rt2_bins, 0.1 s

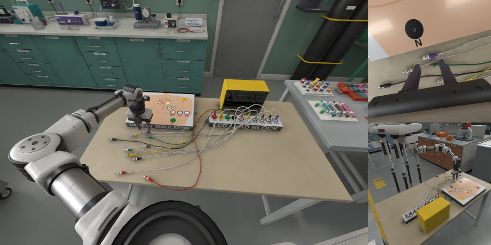R 795 75 874, -1 -2 -100, -32 -95 2, 42. Base. Camera 247 -17 1475, 66 -15 -74, -22 -98 0

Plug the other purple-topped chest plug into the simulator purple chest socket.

0 127 125 130 134 139 107 215 128 128 128
